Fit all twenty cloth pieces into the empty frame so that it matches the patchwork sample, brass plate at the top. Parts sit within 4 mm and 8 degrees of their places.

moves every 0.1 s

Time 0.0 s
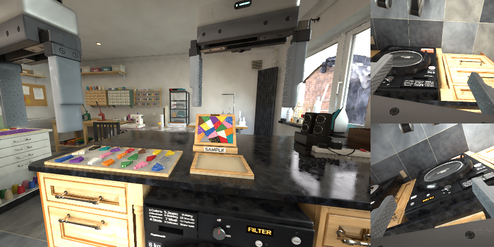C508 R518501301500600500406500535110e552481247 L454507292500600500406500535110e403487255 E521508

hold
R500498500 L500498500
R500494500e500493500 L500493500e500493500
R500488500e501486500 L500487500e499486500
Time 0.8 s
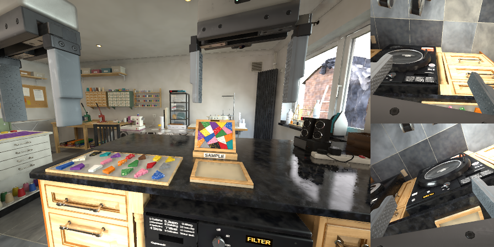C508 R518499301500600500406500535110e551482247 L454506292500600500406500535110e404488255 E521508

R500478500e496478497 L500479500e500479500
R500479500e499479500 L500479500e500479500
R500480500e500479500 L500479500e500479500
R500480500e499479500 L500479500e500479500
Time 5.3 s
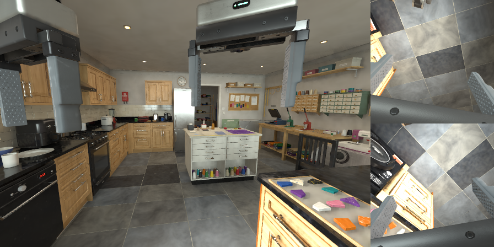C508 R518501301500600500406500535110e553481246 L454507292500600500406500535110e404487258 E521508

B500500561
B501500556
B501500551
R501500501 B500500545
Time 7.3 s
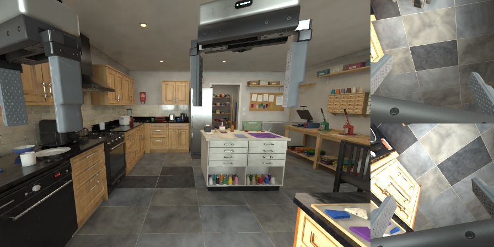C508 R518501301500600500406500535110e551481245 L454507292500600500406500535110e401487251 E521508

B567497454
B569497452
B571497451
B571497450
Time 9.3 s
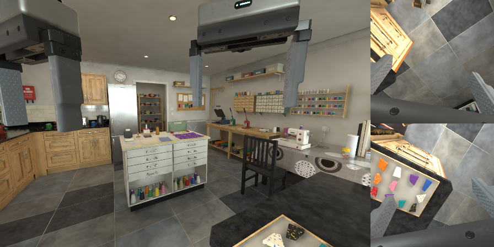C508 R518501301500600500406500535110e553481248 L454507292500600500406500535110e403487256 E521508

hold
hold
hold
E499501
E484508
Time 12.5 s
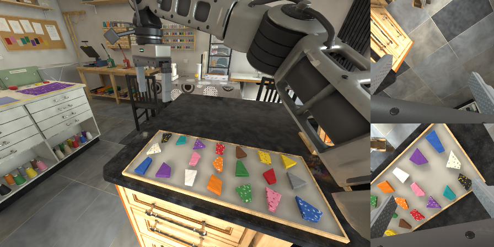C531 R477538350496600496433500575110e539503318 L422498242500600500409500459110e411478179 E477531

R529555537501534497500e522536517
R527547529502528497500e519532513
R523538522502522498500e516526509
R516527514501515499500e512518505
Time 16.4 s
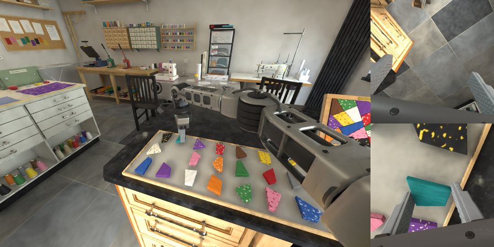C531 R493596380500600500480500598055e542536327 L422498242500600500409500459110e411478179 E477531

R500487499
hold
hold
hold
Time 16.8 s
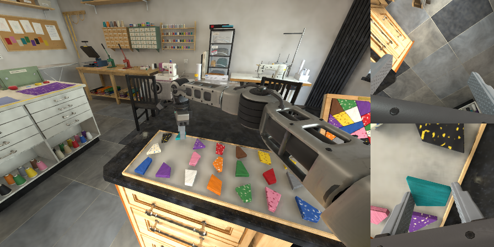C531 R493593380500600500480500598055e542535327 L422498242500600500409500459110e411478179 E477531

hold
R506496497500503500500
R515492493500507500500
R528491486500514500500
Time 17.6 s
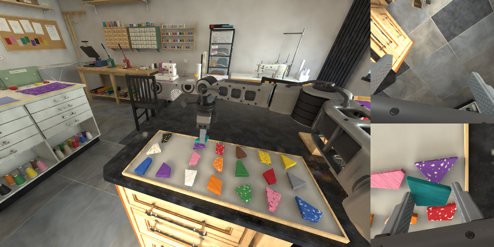C531 R520588366500600501526499597055e573532323 L422498242500600500409500459110e411478179 E477531

R560496467499530500500e561497470
R560497467499530500500e557500465
R560497467499530500500
R560498467499530500500
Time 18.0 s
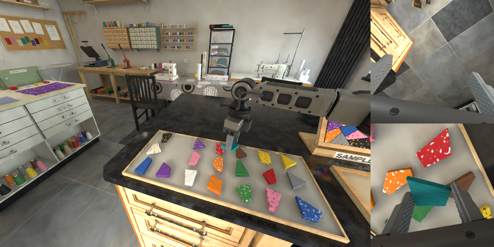C531 R546586353500600500565500576055e599532309 L422498242500600500409500459110e411478179 E477531

R560499467499530500500
R560500467499530500500
R560500468500530499500
R559500468500530499500
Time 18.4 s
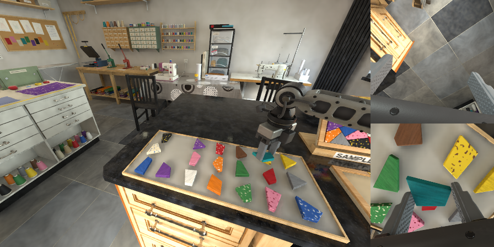C531 R571586339500600501592500540055e616536287 L422498242500600500409500459110e411478179 E477531

R560500467499530500500
R560500467499530500500e515515442
R559500467499530500500e509515445
R559500468500530500500e504512448
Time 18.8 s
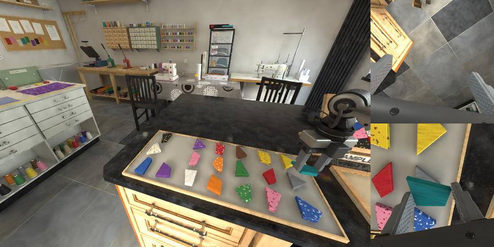C531 R597586325499600500600501496055e624543262 L422498242500600500409500459110e411478179 E477531

R560501468500530499500e501501450
R559501468499530499500
R559501468499529500500
R559502468500529500500e495490465
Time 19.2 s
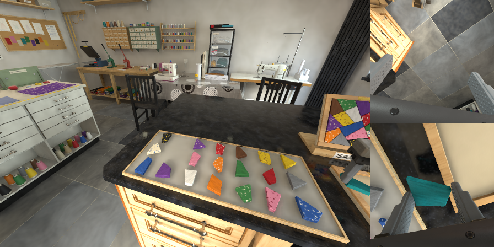C531 R623587312499600500588501453055e623543242 L422498242500600500409500459110e411478179 E477531

R559504467500530499500e495488472
R559504468500530499500e495495479
R559505468500529499500e496501486
R559507468500529499500e497502491
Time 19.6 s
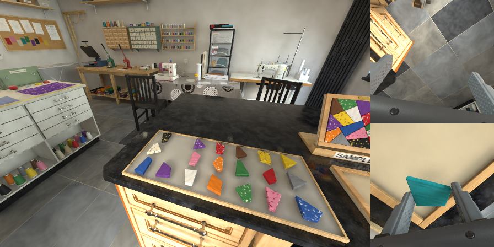C531 R649589298499600500559500419055e621540232 L422498242500600500409500459110e412478179 E477531

R558508468500529499500e499502497
R553509471499527500500
R545510476499523500500
R532510484500516499500
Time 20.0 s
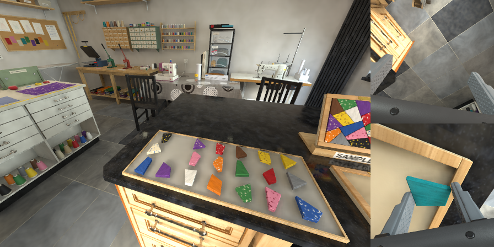C531 R671593286499600500525500403055e622540233 L422498242500600500409500459110e411478179 E477531

R519509491500509499500
R508505497500504499500
R502502500
hold
hold
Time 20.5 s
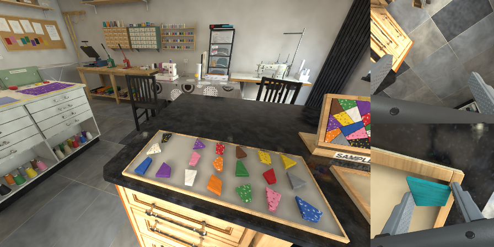C531 R674594285500600500519500402055e622541235 L422498242500600500409500459110e411478179 E477531

R500502501
R501504501
R501506501
R500506500
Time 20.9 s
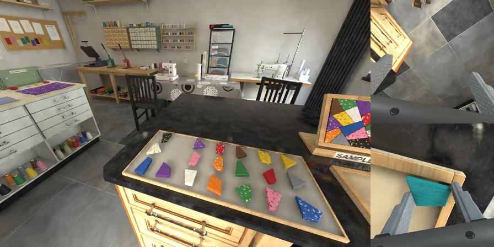C531 R674596285500600500520500402055e622541235 L422498242500600500409500459110e411478179 E477531

R500506500
R500506499
hold
R500502500
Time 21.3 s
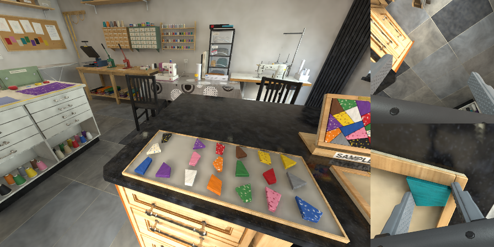C531 R674598285500600500520500402055e622542235 L422498242500600500409500459110e411478179 E477531

hold
hold
R500500500500500500510
R500500500500500500507
hold
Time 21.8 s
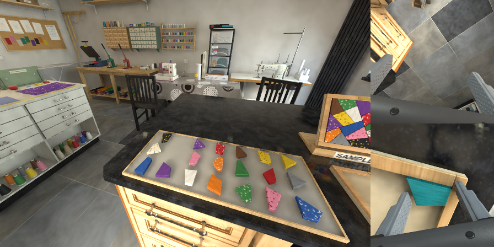C531 R674598285500600500520500402064e622542235 L422498242500600500409500459110e411478179 E477531

hold
R500496500
R500490500
R497485501500499500500e500498499
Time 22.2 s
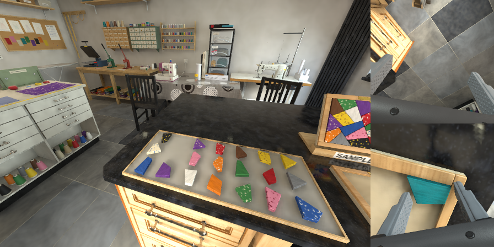C531 R674596285500600500520500402062e622541235 L422498242500600500409500459110e411478179 E477531

R491484504500497500500
R480486510500494500500
R466489516500490500500
R455491522500486500489
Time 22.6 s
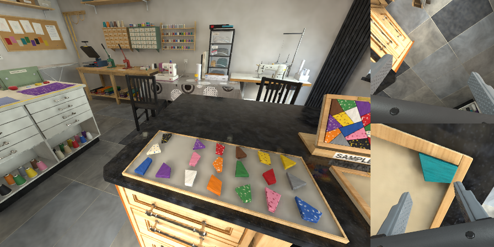C531 R666591289500600500529500404062e621540232 L422499242500600500409500459110e411478179 E477531

R446494525500484501500e498502494
R442496528500483501500e500503500
R440497529500482501500e501503503
R440498528500482501500e503500509
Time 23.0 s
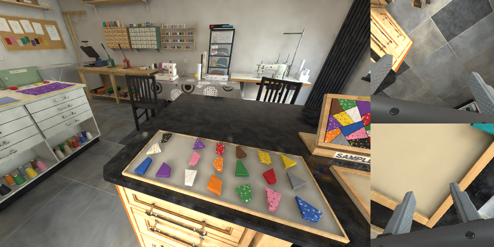C531 R642588300501600500552500414051e621540231 L422498242500600500409500459110e411478179 E477531

R440499529500482501500e505499517
R440501529500482501500e506500523
R440501529500482501500e506502530
R440500529500483500500 Le500500500
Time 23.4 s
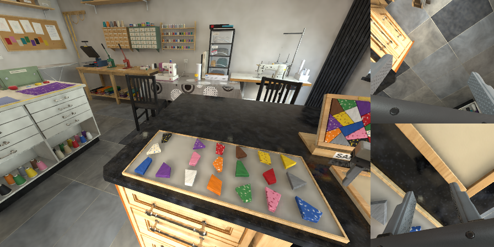C531 R616589311500600500573499431051e623541240 L422499242500600500409500459110e411478179 E477531

R440501529501483500500
R440503528500482501500
R441504528500482501500
R444506527500483501500
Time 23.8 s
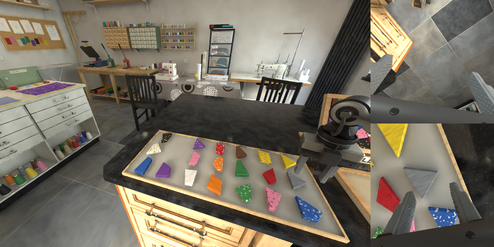C531 R590589323501600500588499453051e624539260 L422498242500600500409500459110e411478179 E477531

R450508524500485501500
R461510518500489500500
R474511512501493500500
R486509507501496501500
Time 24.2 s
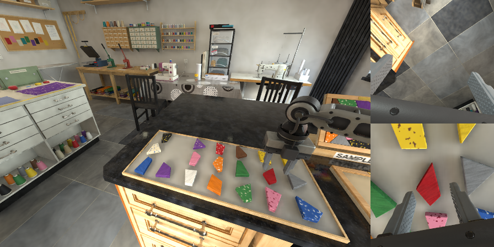C531 R572593331501600500595499469051e620537278 L422498242500600500409500459110e412478179 E477531

R495504503500498501500
hold
hold
R501507499
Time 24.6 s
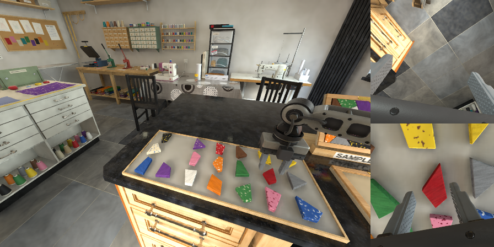C531 R571594332500600500596500470051e620537279 L422498242500600500409500459110e412478179 E477531

R501513499501501500500
R501513500
R501508500
R500504500
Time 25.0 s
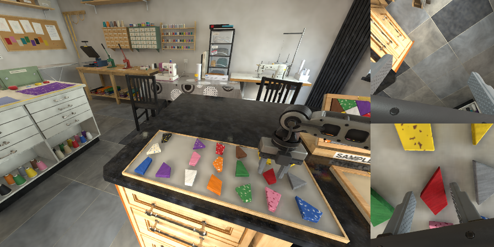C531 R571599332500600500595500470051e620537279 L422498242500600500409500459110e411478179 E477531

hold
hold
R500500500500500500481
hold
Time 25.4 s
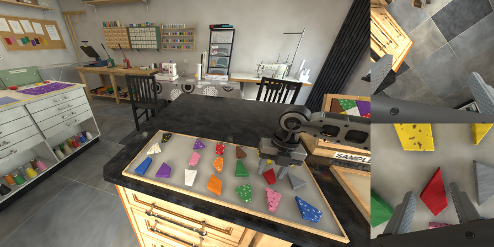C531 R571599332500600501595500470046e620537279 L422498242500600500409500459110e411478179 E477531

hold
hold
R500499500
R500493500500500500493
R500487500500500500504
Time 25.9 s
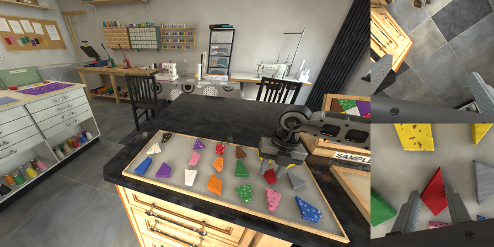C531 R571598332500600501595500470036e620537278 L422498242500600500409500459110e411478179 E477531

R500484500
R500485500
R500490500
hold
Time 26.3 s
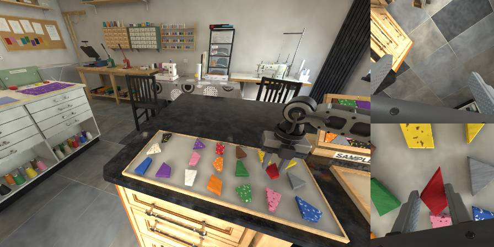C531 R571592332500600501595500470037e620537278 L422498242500600500409500459110e412478179 E477531

hold
hold
R506494497499498500500
R514488493500494500500
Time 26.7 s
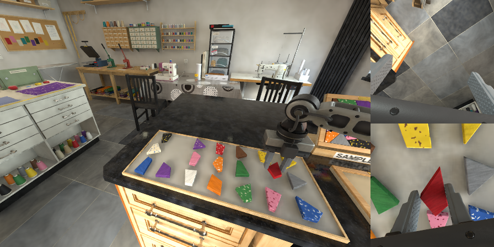C531 R573591331500600500596500472037e620537277 L422498242500600500409500459110e412478179 E477531

R528487486500489500500
R540490479500485500500e508508459
R550493474500481500500
R556496471500478500500
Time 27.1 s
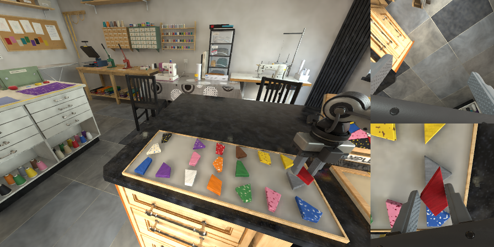C531 R591587322499600501600501496037e624540261 L422498242500600500409500459110e411478179 E477531

R559498470499477499500
R559499470499476499500e497504452
R559499470500476499500e494504457
R559500470500476500500e493502465
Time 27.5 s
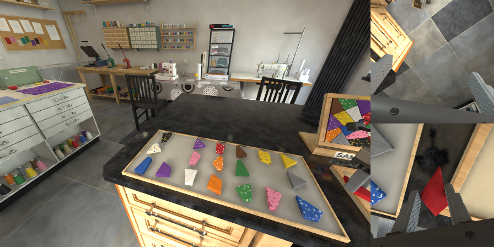C531 R617586309500600500595500530037e623541239 L422498242500600500409500459110e412478180 E477531

R560500470500476500500e492502471
R560501470500476499500e493502477
R559504470500476499500e495498484
R558507471499477499500e497497490
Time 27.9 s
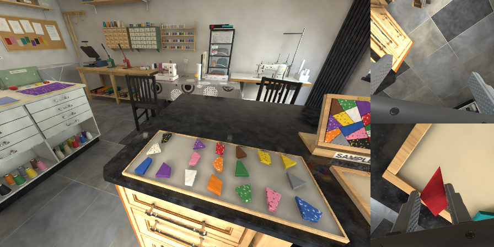C531 R643587296499600500579501561037e620541229 L422498242500600500409500459110e411478179 E477531

R553509474500479499500e498500495
R546512477500482499500
R532514484500487499500
R519514491500491499500
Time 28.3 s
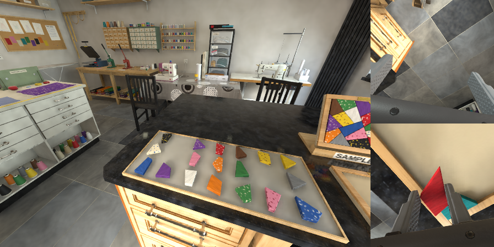C531 R660593288500600500563500578037e620542228 L422499242500600500409500459110e411478179 E477531

R509509497
hold
hold
hold
hold
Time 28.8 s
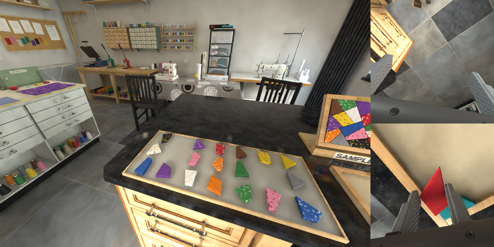C531 R662594287500600500561500579037e620542228 L422499242500600500409500459110e411478179 E477531

R500502501
R500504501
R500506501
R500507501
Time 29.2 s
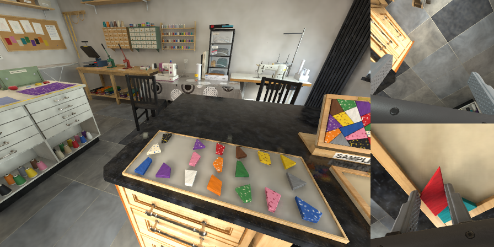C531 R662596288500600500561500579037e620543228 L422499242500600500409500459110e411478179 E477531

R501507500
R501507499
hold
hold
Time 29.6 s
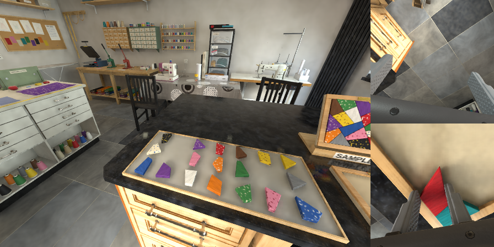C531 R662599287500600500561500579037e620543228 L422499242500600500409500459110e411478179 E477531

hold
R500500499500500500510
R500500499500500500507
R500500500
hold
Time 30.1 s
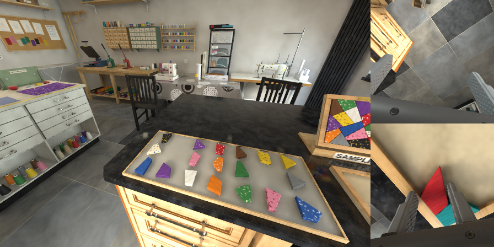C531 R662599287500600501561500579044e620543228 L422499242500600500409500459110e411478179 E477531

R500496500
R500489500
R498486503e501499502
R493486508
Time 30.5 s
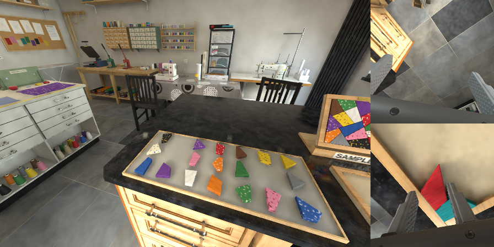C531 R662595288500600500561500579044e620543228 L422499242500600500409500459110e411478179 E477531

R484488516
R474490525499501500500
R464493533499502500500
R455494537500502500500e505500516
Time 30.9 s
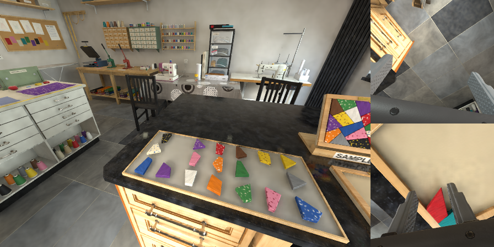C531 R651590297500600500562500578044e621541232 L422499242500600500409500459110e411478179 E477531

R449495538501502500521e505504519
R447495536e505502521
R445497533500502501500e505500524
R443498531500502501500e505498528
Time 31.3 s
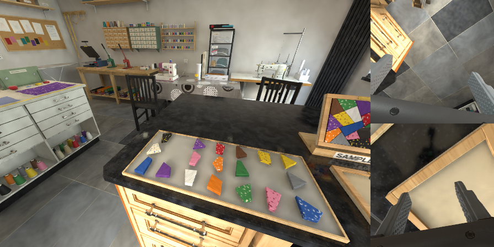C531 R628588313500600500564500577065e623541241 L422498242500600500409500459110e412478179 E477531

R442499528500502501500e504497529
R441499525500502501500e502500533
R440499522500502500500
R439500519500502500500
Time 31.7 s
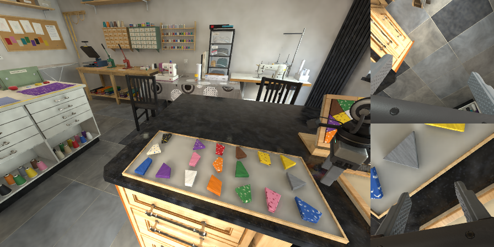C531 R602588323501600500566500575065e624541255 L422499242500600500409500459110e411478179 E477531

R438501515500502501500
R437500513501502501500
R437500510500502500500
R436501507500503500500
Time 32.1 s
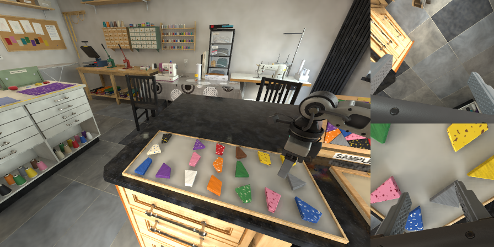C531 R575589329501600500568500573065e621538274 L422499242500600500409500459110e411478179 E477531

R436502503
R436503499500502501500
R436504497500502501500
R436505494500502501500
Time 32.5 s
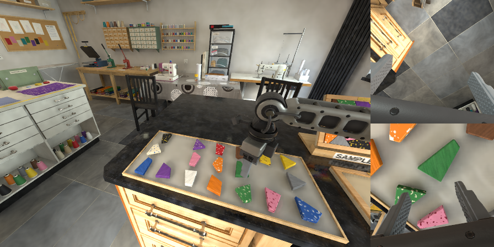C531 R547590328501600500571500571065e611536296 L422499242500600500409500459110e411478179 E477531

R440506491501502501500
R447508490501502501500e463497537 Le500501500
R459508491
R474508493500501500500
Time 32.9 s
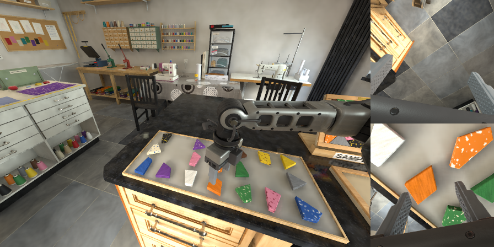C531 R524593324500600501572499569065e595535312 L422499242500600500409500459110e411478179 E477531

R486507495
hold
hold
hold
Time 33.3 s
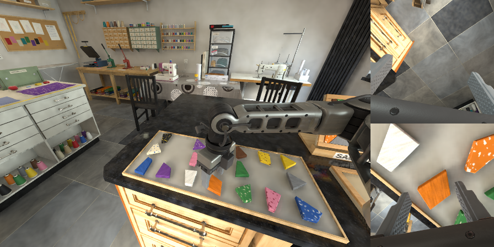C531 R521595323501600500573499568065e592536314 L422499242500600500409500459110e411478179 E477531

hold
R500508501
R501514501
R501513500
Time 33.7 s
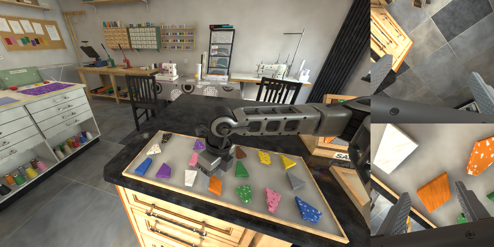C531 R521598323500600500573500569065e592537314 L422499242500600500409500459110e411478179 E477531

R501509500
hold
hold
hold
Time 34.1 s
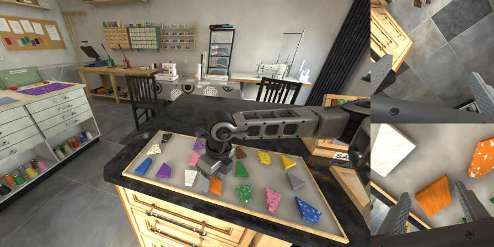C531 R521600323500600500573500569065e592538314 L422499242500600500409500459110e411478179 E477531

R500500500500501500481
hold
hold
hold
R500496500500500500493
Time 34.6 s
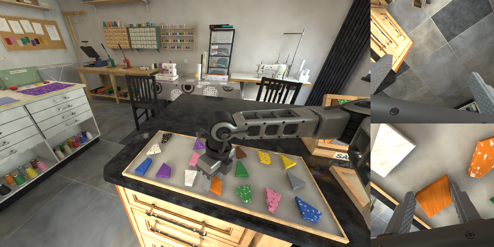C531 R521600323500600500573500568050e592538314 L422499242500600500409500459110e411478179 E477531

R500490500500500500504
R500486500
R500484500
R500487500
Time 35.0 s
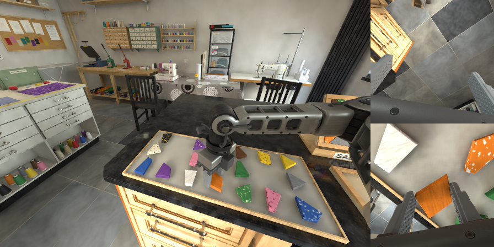C531 R521595323500600500573500568050e592536314 L422499242500600500409500459110e411478179 E477531

R500493500
hold
hold
hold
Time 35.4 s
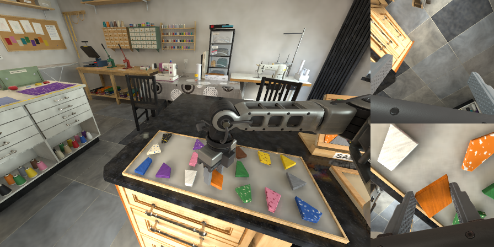C531 R521593323500600500573500568050e592535314 L422499242500600500409500459110e411478179 E477531

R506496502500501500500
R516491504500503500500
R531490508500505501500
R544492511500508500500
